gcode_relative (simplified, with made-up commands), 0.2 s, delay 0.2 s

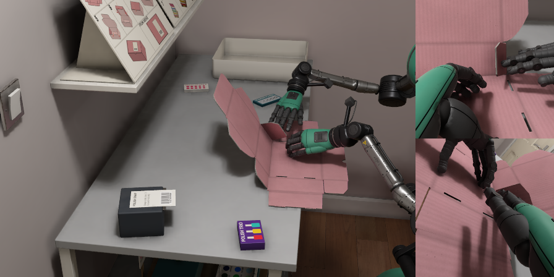R 498 -311 801, 13 26 -96, 39 87 29, 30, tips 56 104 75, 28 144 96, 4 153 102, -17 142 102, -39 121 88. L 475 -168 823, 12 -67 -73, -99 0 -16, 81, tips 15 1 124, 21 -95 125, 5 -94 126, -12 -94 121, -27 -95 107. Base. Camera 809 1493 1706, -2 -89 -45, -100 3 -2

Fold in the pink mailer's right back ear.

T1 G91 G1 X0.5 Y0.2 Z0.1 A0.0 B0.0 C0.0 S29.8
T2 G91 G1 X0.0 Y0.0 Z0.0 A0.0 B0.0 C0.0 S65.7
T2 M100 (ring) -1.2 -1.2 0.6
